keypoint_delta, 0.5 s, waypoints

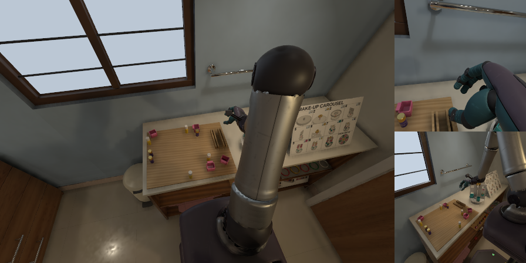R 154 623 573, -42 83 35, 33 -22 92, 34, tips 15 23 124, 24 71 126, 6 71 125, -10 40 66, -21 39 60. Base. Head -11 52. Camera 852, 0 79 61, 100 0 0

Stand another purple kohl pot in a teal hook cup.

R339632553507501514530515493t500501500m500499500r500500499l500499499 B500500500 E501500
